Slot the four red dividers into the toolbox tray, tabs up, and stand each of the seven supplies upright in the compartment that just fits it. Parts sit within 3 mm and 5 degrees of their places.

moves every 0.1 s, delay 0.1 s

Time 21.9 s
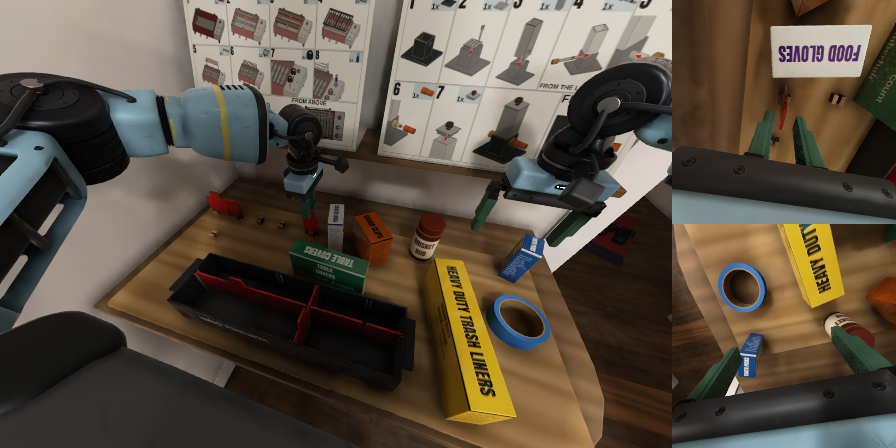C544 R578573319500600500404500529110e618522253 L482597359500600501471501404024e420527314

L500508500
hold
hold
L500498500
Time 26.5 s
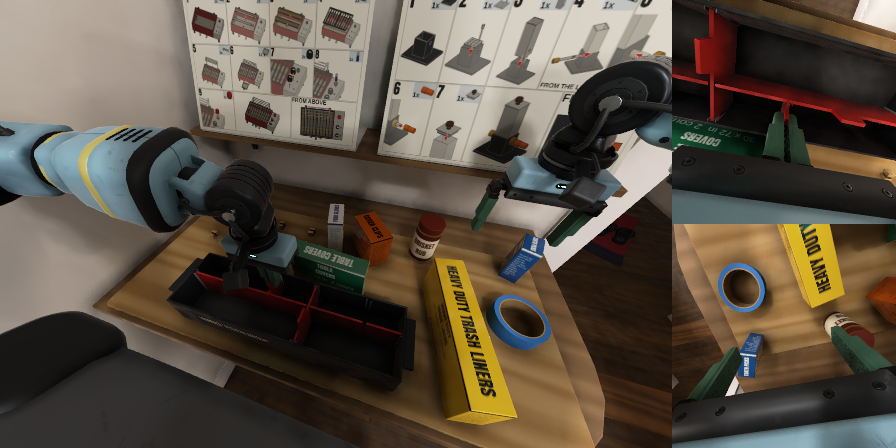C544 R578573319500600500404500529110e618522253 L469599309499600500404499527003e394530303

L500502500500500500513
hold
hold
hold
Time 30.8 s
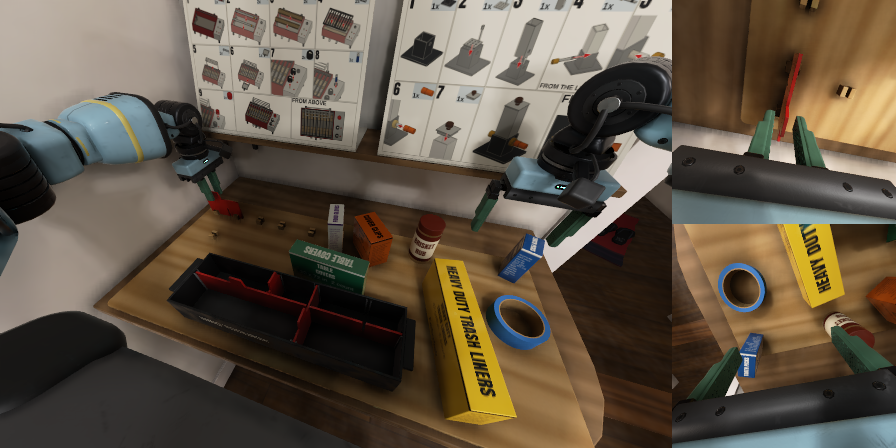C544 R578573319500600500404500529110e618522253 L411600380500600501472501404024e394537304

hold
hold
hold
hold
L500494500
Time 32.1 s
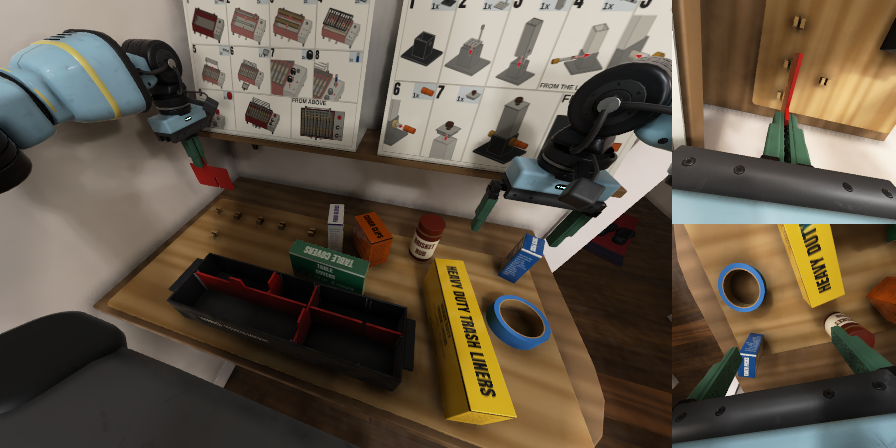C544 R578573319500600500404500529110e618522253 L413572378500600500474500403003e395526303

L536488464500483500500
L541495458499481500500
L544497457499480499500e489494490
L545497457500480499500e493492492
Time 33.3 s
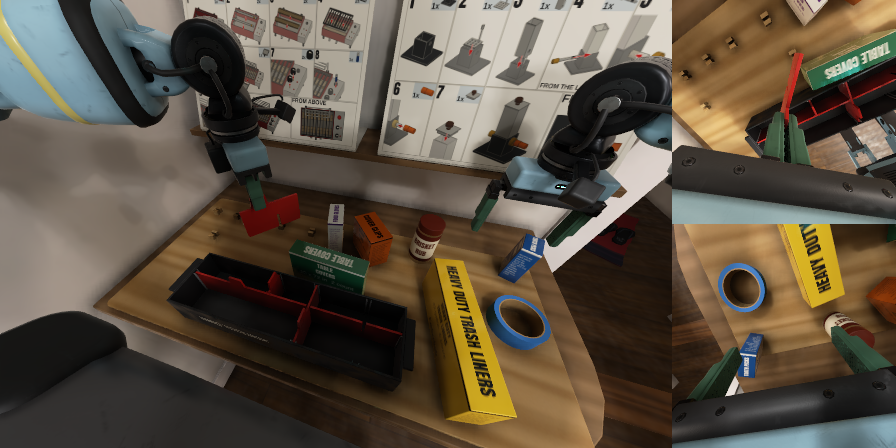C544 R578573319500600500404500529110e618522253 L467565325500600501556501417003e393514298

L545498457499480499500
L545498456499480500500e537489512
L544497456499480500500e541491512
L544498456499480499500e544486507
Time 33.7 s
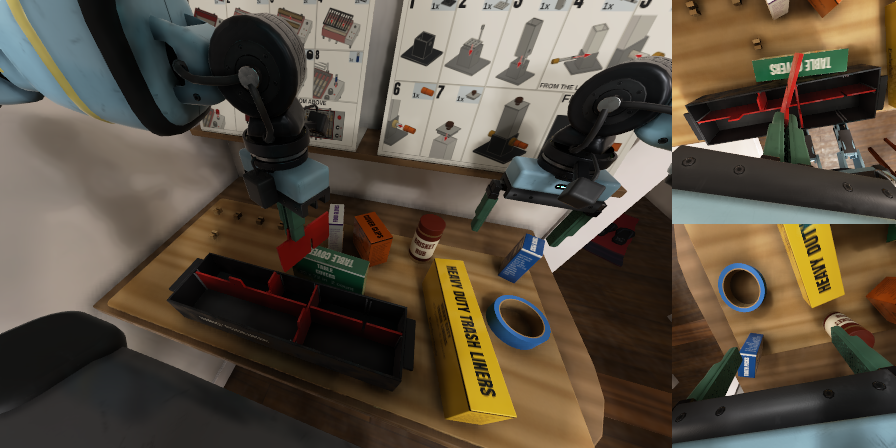C544 R578573319500600500404500529110e618522253 L487564306499600500578501438003e407507302

L544498456500480499500e547481501
L541502459500481500500e548490503
L536507465499483499500e543497503
L527517475499488499500e535501503
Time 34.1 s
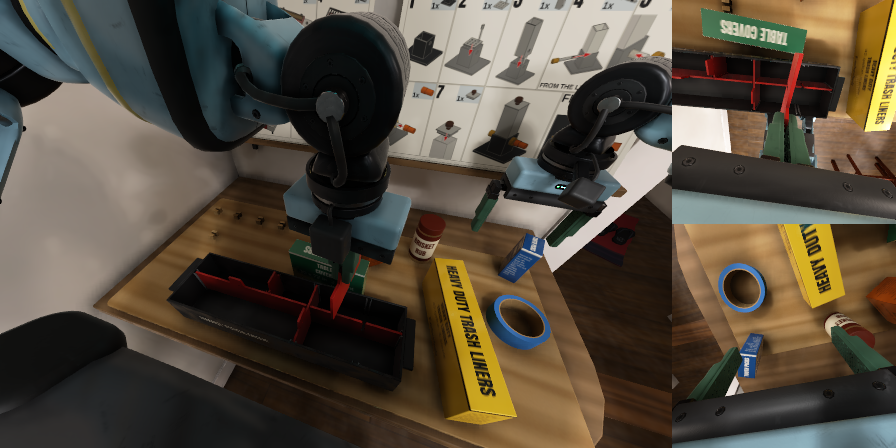C544 R578573319500600500404500529110e618522253 L505565289499600500593501463003e427501305

L515530486500493499500e525507504
L506534494e514512506
L502530498e508512506
L500519500499500500500
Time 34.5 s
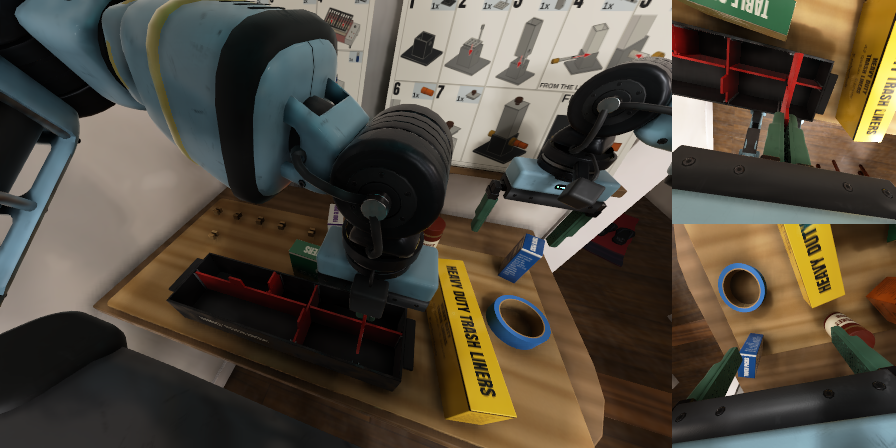C544 R578573319500600500404500529110e618522253 L511577283500600500596500471003e439504307

L500509500
hold
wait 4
L499499500
hold
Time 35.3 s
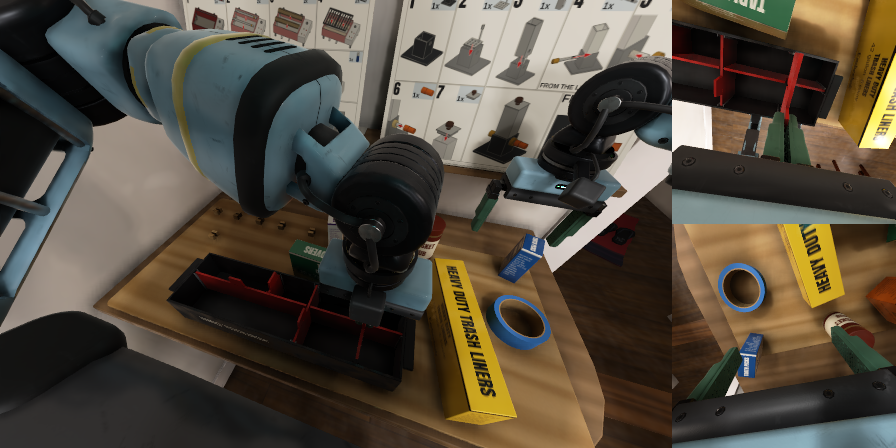C544 R578573319500600500404500529110e618522253 L511580283500600499596500471003e440506308

hold
hold
L500502499501499500500
L499505499502499500500
L499507499
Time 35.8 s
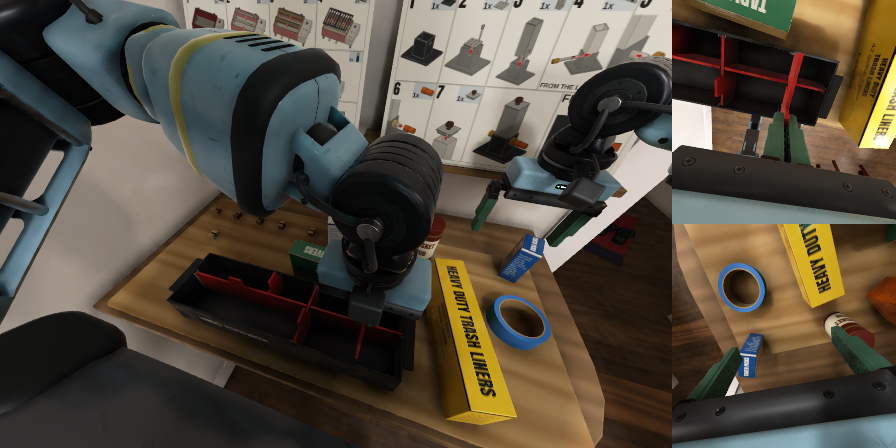C544 R578573319500600500404500529110e618522253 L511580283500600500596500472003e440506308

L500507499
L500509500
L500512500
L500519500
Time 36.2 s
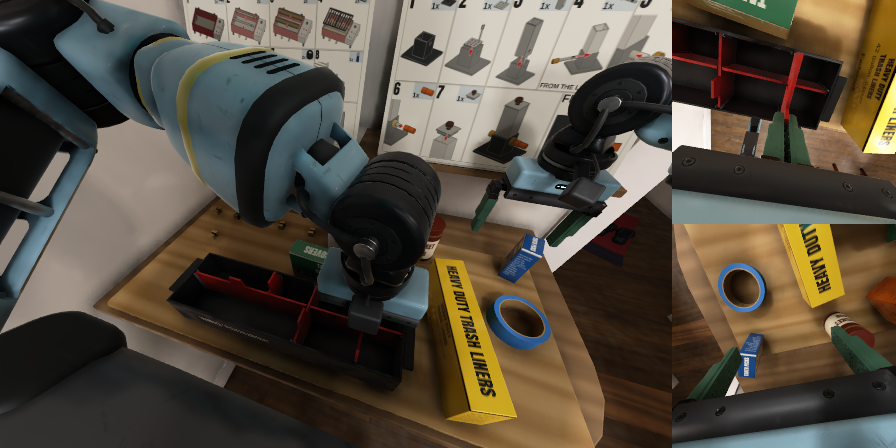C544 R578573319500600500404500529110e618522253 L511584283500600501596500472003e441507308

L500525500
L500527500
L499526500
L499521500e506509503
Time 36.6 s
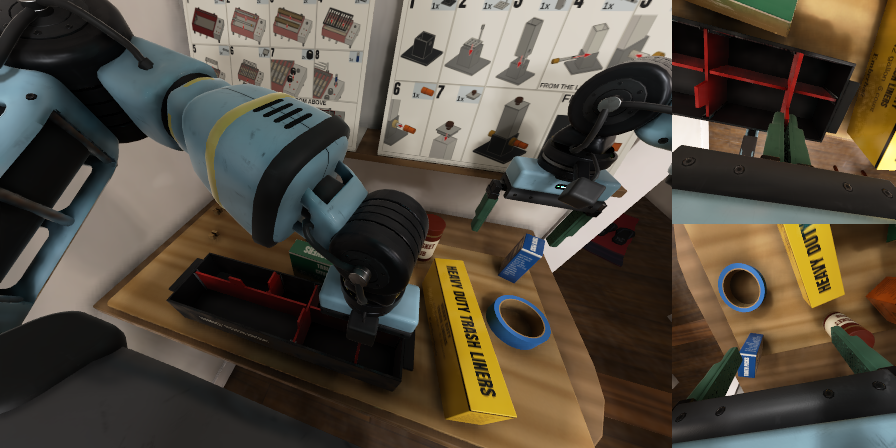C544 R578573319500600500404500529110e618522253 L511594283500600501596500472003e444512310

L499514500e505504501
L499508500
hold
hold
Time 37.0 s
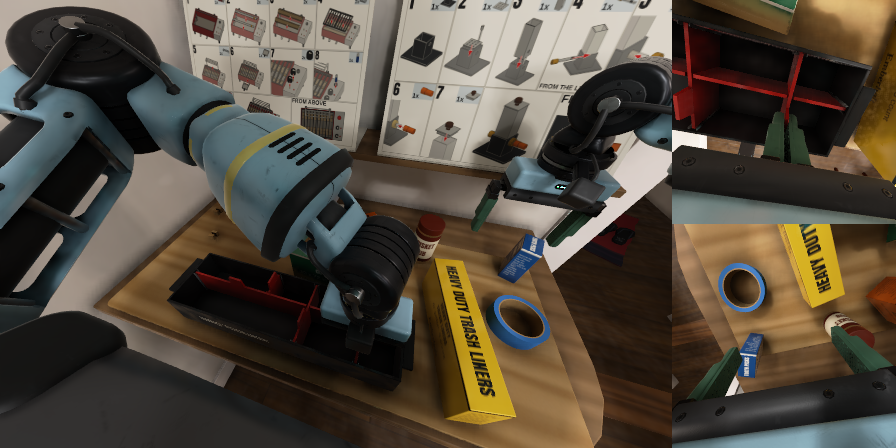C544 R578573319500600500404500529110e618522253 L511600283500600501596500472003e445515312

L499502500500500500513
hold
hold
hold
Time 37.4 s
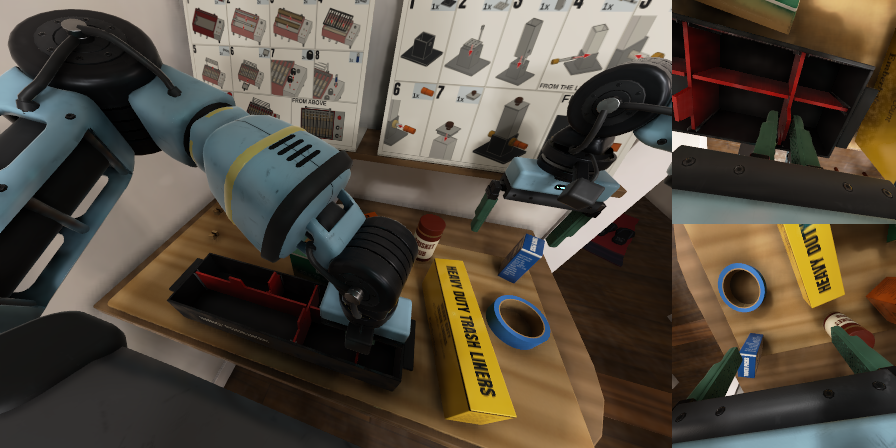C544 R578573319500600500404500529110e618522253 L511601283500600501596500472016e445515312

R501505494500500500460 L500491500
R503513484500499500460 L500475500
R505522473500498500460 L503464502499498497500
R506528466500498500460 L506460505498494492500
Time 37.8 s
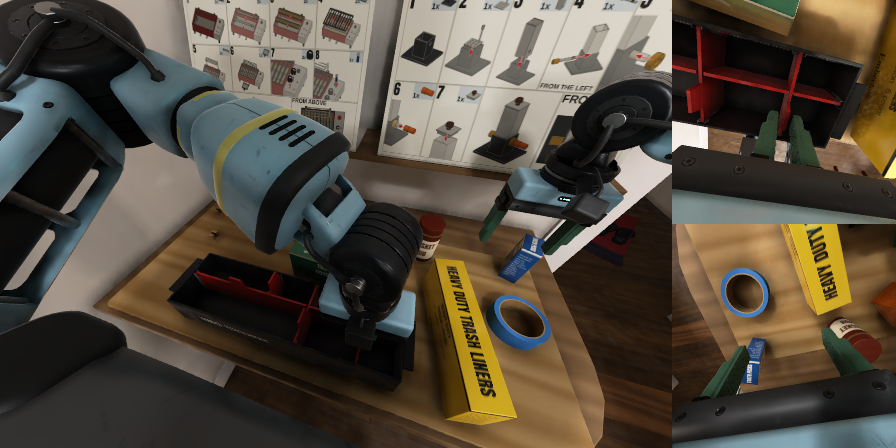C544 R579577314500600500404500528082e620523251 L511594283501600501596499473016e444513311

R505531467500498500460 L510459509497490486540
R504531472499498501471 L515457513496487480540e461493496
R503532481 L518455517496484476536e459494494
R501534492500500500500 L518455518497483474500
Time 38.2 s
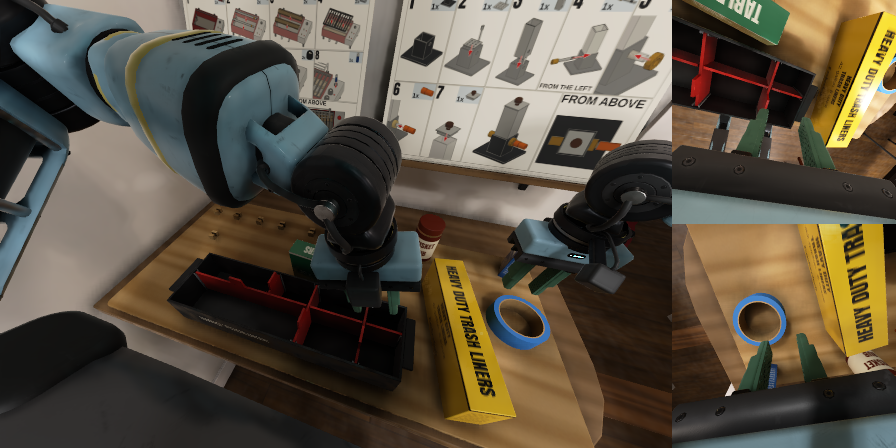C544 R581590301499600500403499525031e628529242 L516575288525597499596475489046e431508309

R500534498e501511501 L518456519499483473500
R500527500 L517460519501485475500
R500518500 L515468517502487478500
L512479514502489482500
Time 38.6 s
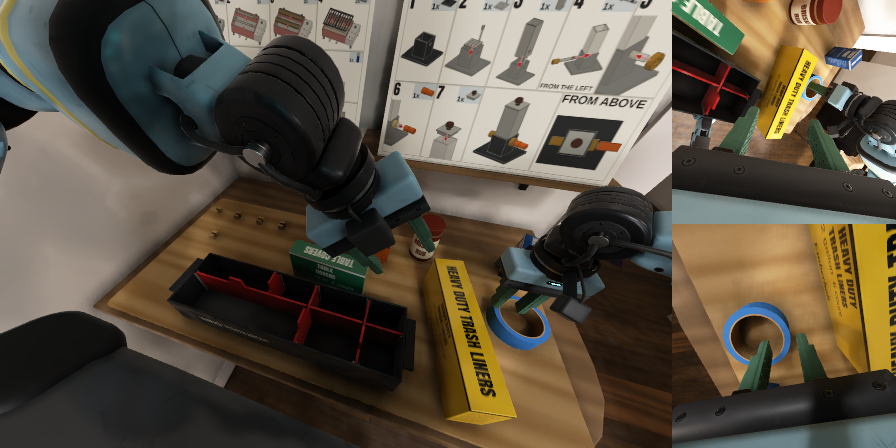C544 R581603300499600500403499525031e630534241 L523557296559580509580440510060e416507305

L507490509502492488500
R500500500 L503496504
hold
hold
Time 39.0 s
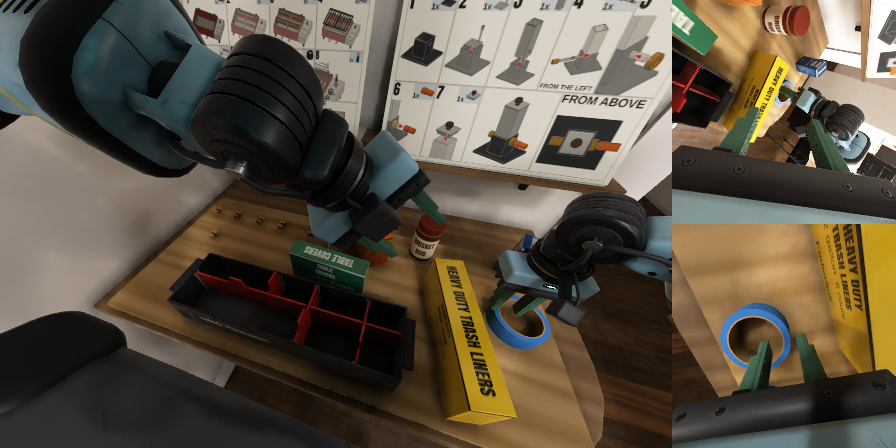C544 R581604300499600500403499525031e630535241 L526553299569571517569429516060e412508304

hold
R499507501
R498514502500499500500
R498517501
R500516501
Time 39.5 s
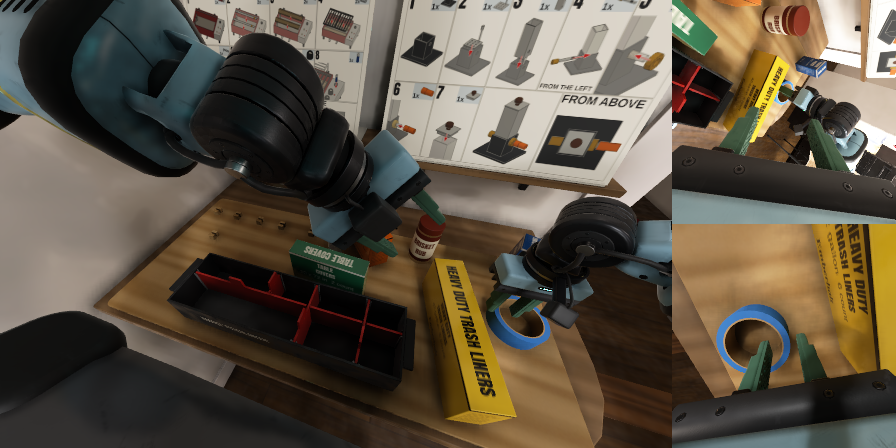C544 R581607300499600500403499525031e629537242 L526553299568571517569430516060e412508305

R500516500
R500514500500500500469
R500508500
R500503500
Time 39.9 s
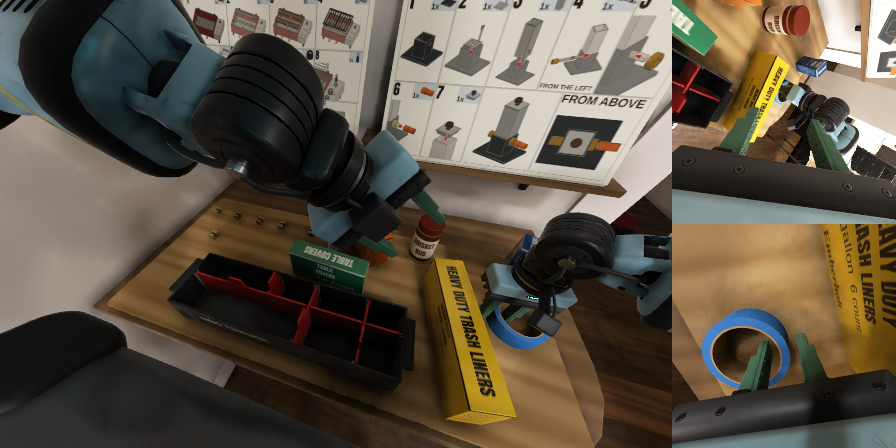C544 R581614300499600500403500524031e629540243 L526553299568571517569430516060e412508304

hold
hold
hold
R500498501
R500489500
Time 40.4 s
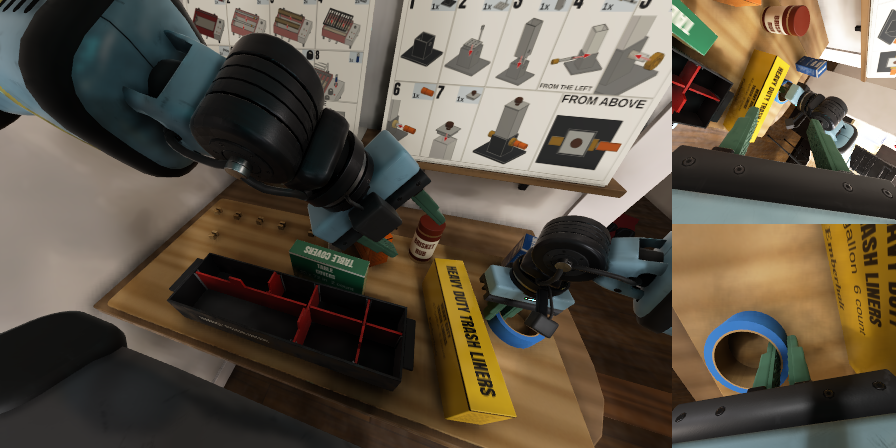C544 R581615300499600500403500524010e629540243 L526553299568571517569430516060e412508305

R500477500
R500464500e500481497
R500455500
R500447500
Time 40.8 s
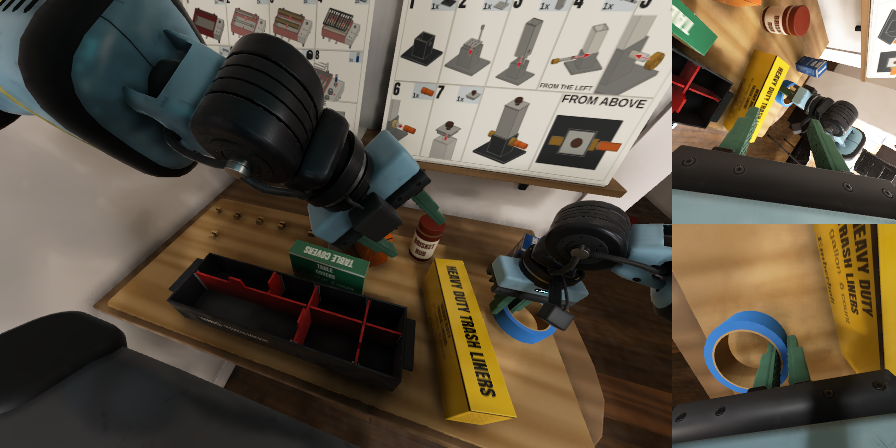C544 R581606300499600500403499524010e629536242 L526553299568571517569430516060e412508304

R499445500499501500500 L500500500
R496455501497506499500
R491468502494512499500e488481512
R484481504489519500500e482484521
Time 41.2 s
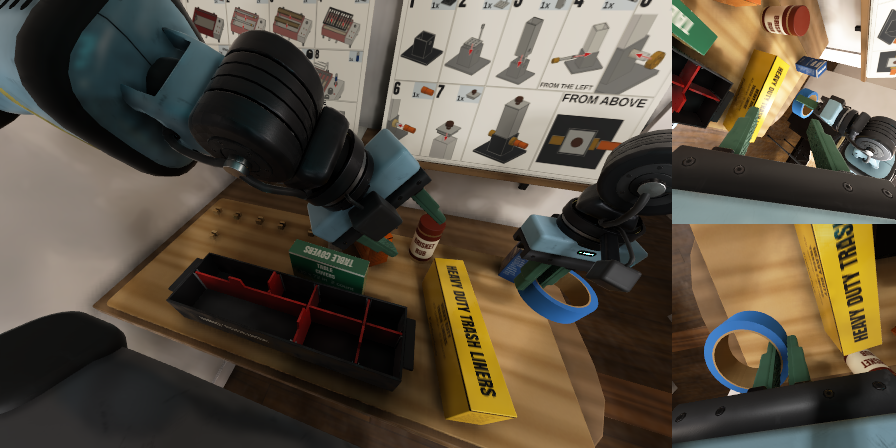C544 R580584301499600498404500528010e628527241 L526553299568571517569430516060e412508305

R479489506486525501500
R476493506485528503500
R475493506485529504500
R474493507486529506500
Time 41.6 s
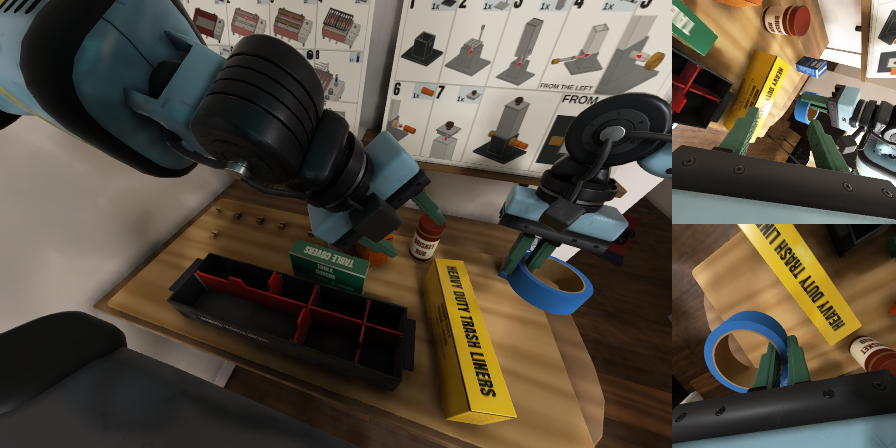C544 R572578302494598480419507558010e620523251 L526553299568571517569430516060e413508304

R473493508487529507500
R472493508487529509500e491503510
R472493508488529510500e495504506 Le499498499
R473492510490529511500e500506502
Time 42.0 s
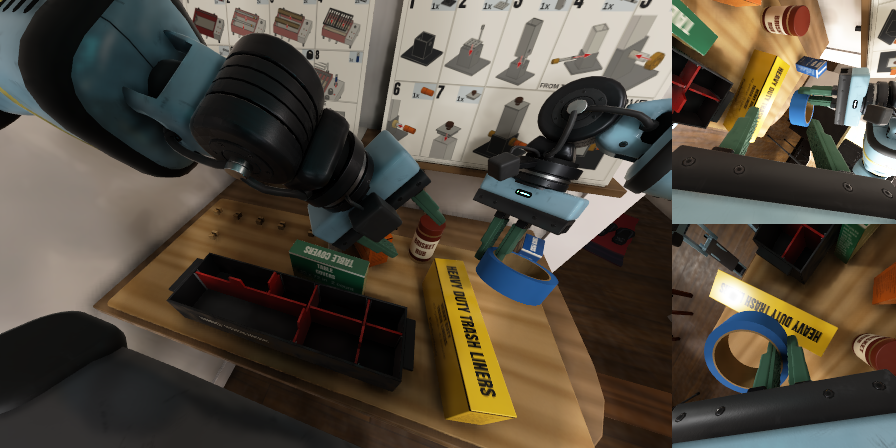C544 R560574305473590467450516585010e614524257 L526553299568571517569430516060e412508304

R473492511491529513500e504508499
R474494511493528513500
R476495511495525512500
R481499509496520511500
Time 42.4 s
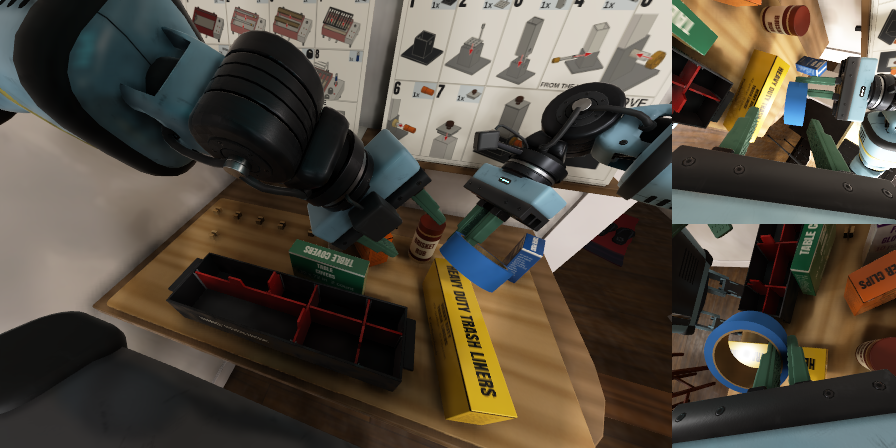C544 R548571310444579473487524596010e615527257 L526553299568571517569430516060e412507304

R487503506498515508500
R494503503499508504500
hold
hold
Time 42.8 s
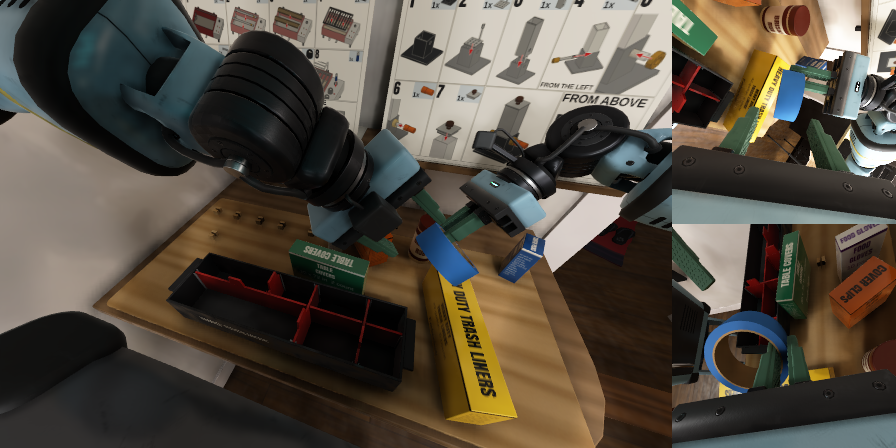C544 R542571313431570484506528596010e618530255 L526553299568571517569430516060e412507304

L507505501
L515510501499500499500
L519513502
L518512503
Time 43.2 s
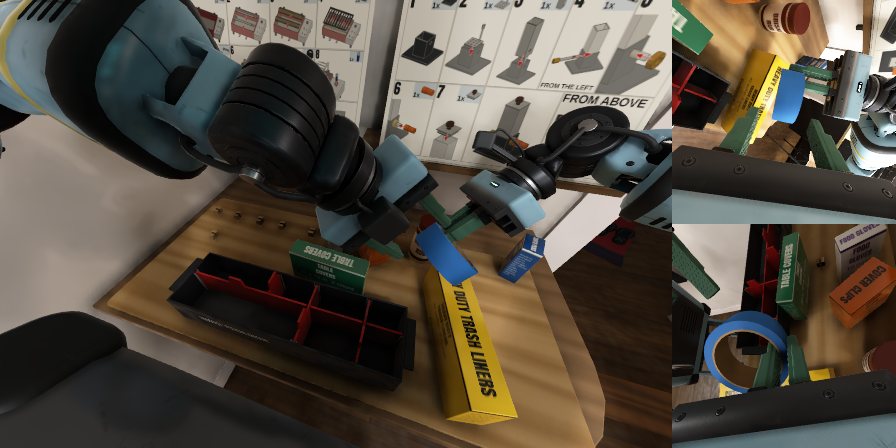C544 R542571313431570484506528596010e618530255 L529555299569571516569429516060e416508306

L515512502e517502505
L512510502e514501503
L510510501
L508509501500500500460
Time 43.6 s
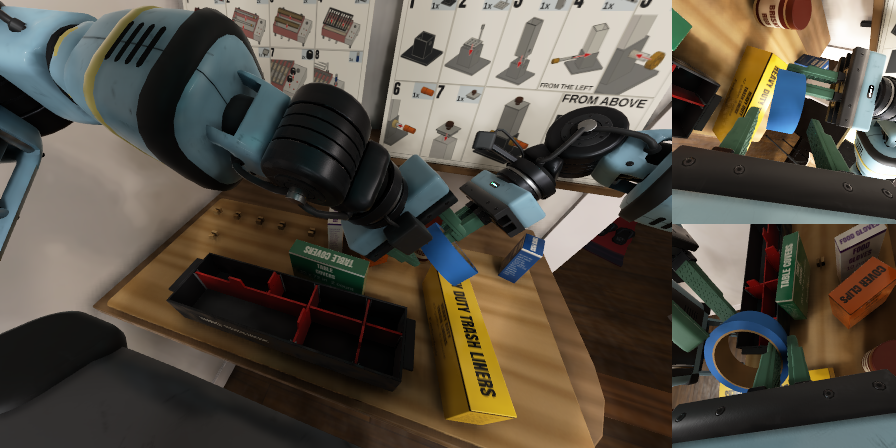C544 R542572313431570484506528596010e618530255 L536560300569571516569429516060e423509308

L505505501500500500460
L501502501500500500460
L500500500500500500460
L500499500500500500490
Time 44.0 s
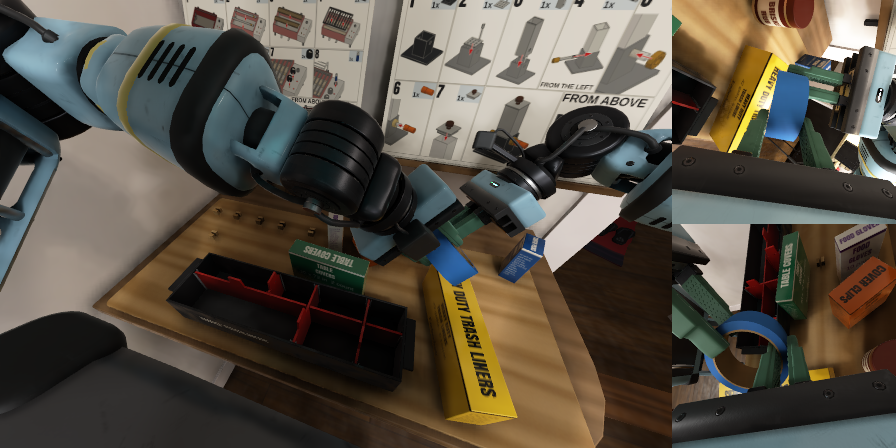C544 R542571313431570484506528596010e618530255 L538563301569571516569429516036e426511309

L500499500500500500490
R500500500500500500516 L500500500500500500490
L500500500500500500490
hold
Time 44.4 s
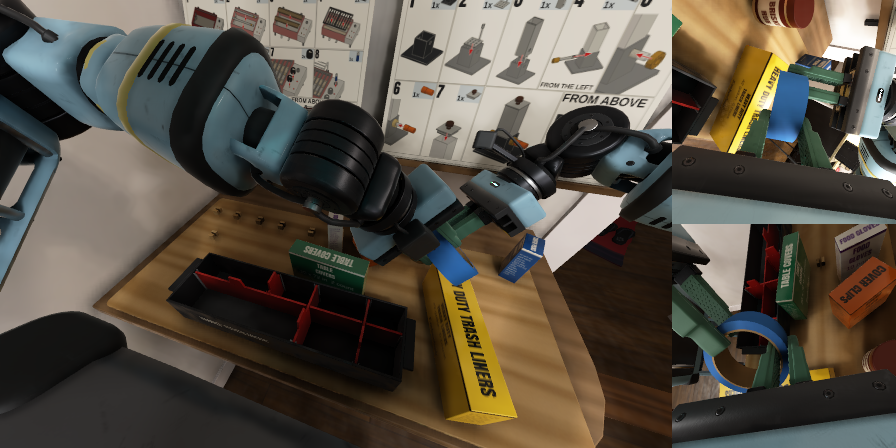C544 R542571313431570484506528596018e618530255 L538562301569571516569429516034e426511309

hold
R501500500
R505495501
R511488503
R517482504
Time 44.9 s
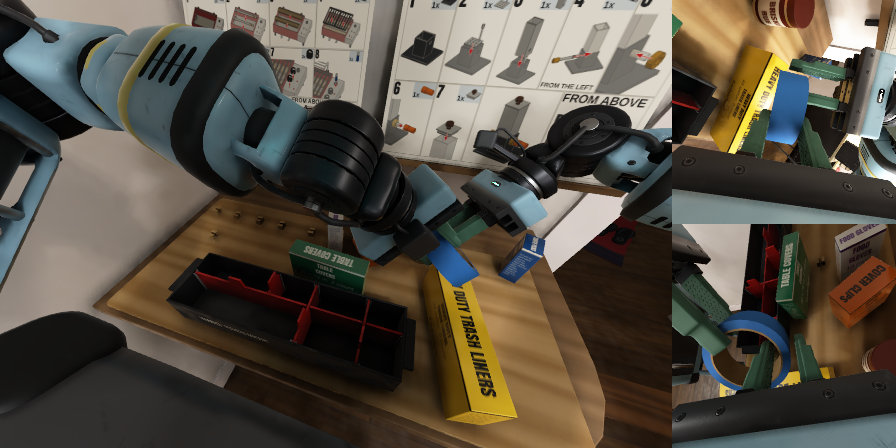C544 R543571313431570484506528596026e619530255 L538563301569571516569430516034e426511309

R521482503500500499500 L499499500500499500500
R523492495502502489500e504482490 L495500501500495503500
R524505486503504479500e506473483 L489500501499491506500
R527512480504505472500 L482501500497486510500
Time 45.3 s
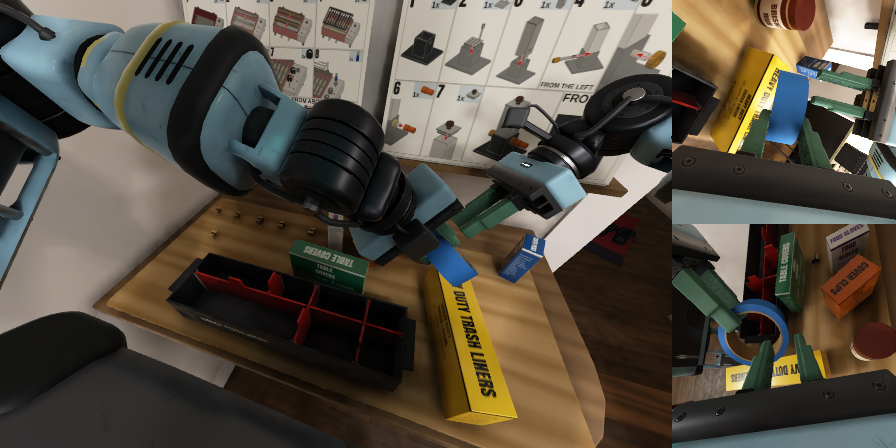C544 R551565313435575486509526596026e620526252 L537563301567572518570431519034e426510308

R529514479504505469500 L477503501495481513500
R530513479504505469500 L473504502492477516500e508478489
R528511481504504472500 L470503502490475517500
R524509484503504476500 L468503500489474516500
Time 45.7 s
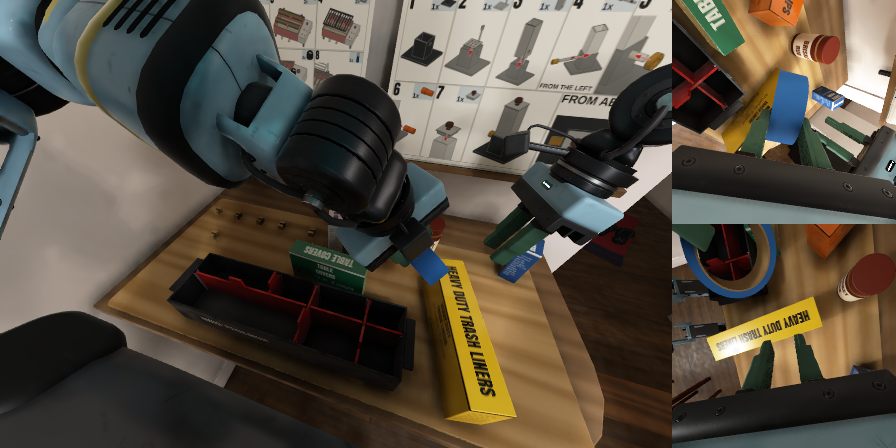C544 R564571305472596495525512596026e622514244 L527564301546584527573446543034e428502305

R518507488502503481500 L467503499487473515500
R509503494501501490500 L468503499485473514500
R503501498 L469503498484473513500
L471503497484474510500
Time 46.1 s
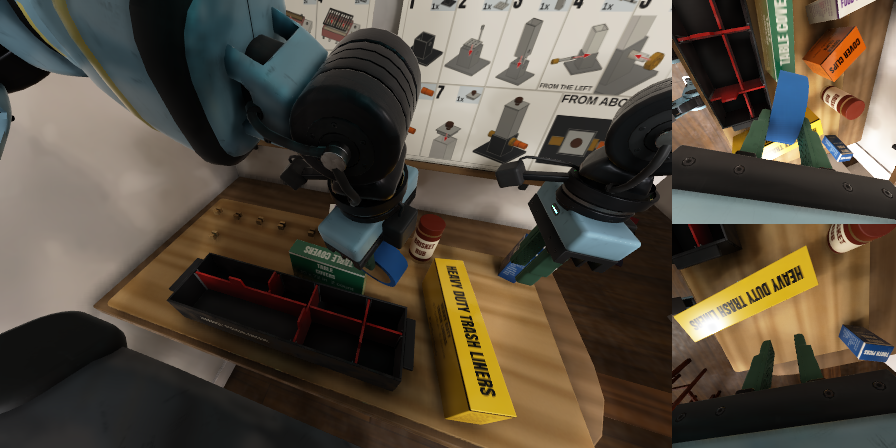C544 R571573300499600500531500595026e621509241 L514565301516596521557473577034e430498303

R500500500500500500500 L474504496484476508500
L482515497489484505500e494505502
L491526499494492503500e502500500
L497528499e506496498
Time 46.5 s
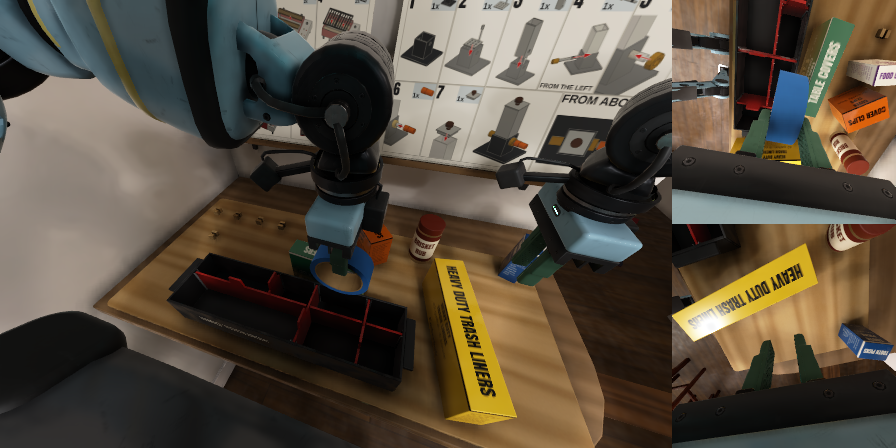C544 R572573300499600500531500595026e621509241 L503568299501600503530497595034e427499303

L500523499e507495498
L500514500e505497499
hold
hold
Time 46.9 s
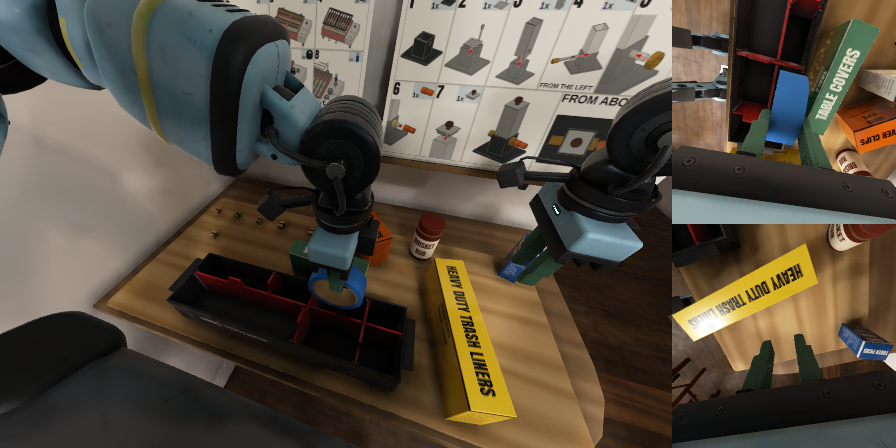C544 R572573300499600500531500595026e621509241 L502578299500600501528499596034e429498303

hold
L501501499e503497498
L503503498500499500500e506494496
L502510498e508495497
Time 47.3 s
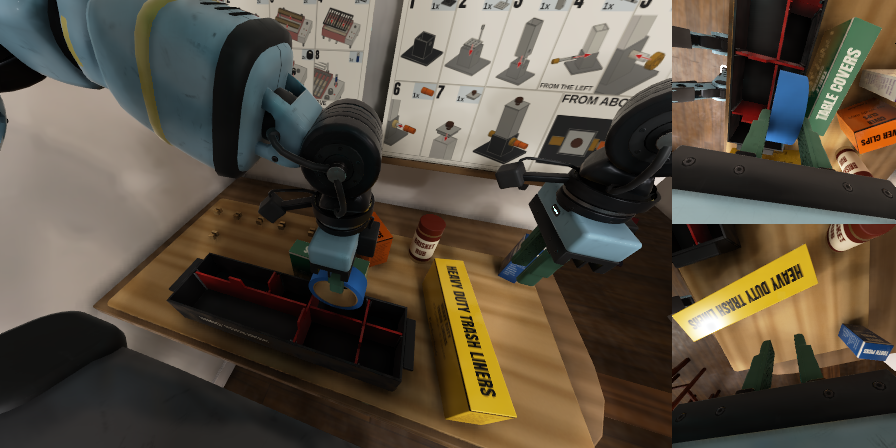C544 R572573300499600500530500595026e621509241 L502579299500600501528499596034e430498302

L501518499e510496498
L500525500e514495497
L500527501e517495497
L500525500e517496497
